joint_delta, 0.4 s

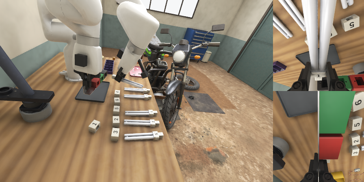R joints 18 -5 50 131 3 62 -8, 204 29 158, -5 -17 -98, 96 -27 0, 1. L joints 78 -2 -43 129 1 72 7, 341 123 155, -30 17 -94, -47 -88 -1, 31. Camera 317 -411 442, 17 81 -56, 98 -10 16

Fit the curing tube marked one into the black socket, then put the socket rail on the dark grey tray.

R501497499502503498498499 L485439512542502493628469
